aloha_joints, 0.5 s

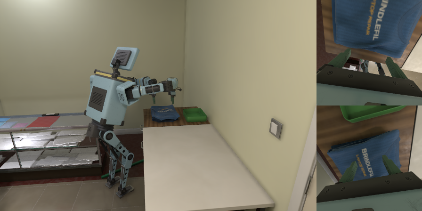R joints 125 45 -108 84 -80 82 77, 564 -308 174, -1 0 -100, -64 -76 0, 75. L joints 108 -12 -82 73 82 -95 43, 441 -151 176, 2 -3 -100, -64 -76 1, 103. Torso joints 440. Base. Camera -995 -1624 875, 67 66 -34, 70 -72 -1
[1.881, -0.203, -1.436, 1.271, 1.423, -1.654, 0.758, 0.94, 2.188, 0.788, -1.889, 1.469, -1.395, 1.432, 1.343, 0.68, 0.440, 0.000, 0.000, 0.000]

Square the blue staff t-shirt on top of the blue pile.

[1.875, -0.197, -1.441, 1.254, 1.419, -1.650, 0.737, 0.78, 2.177, 0.761, -1.891, 1.458, -1.414, 1.414, 1.363, 0.65, 0.440, 0.000, 0.000, 0.000]
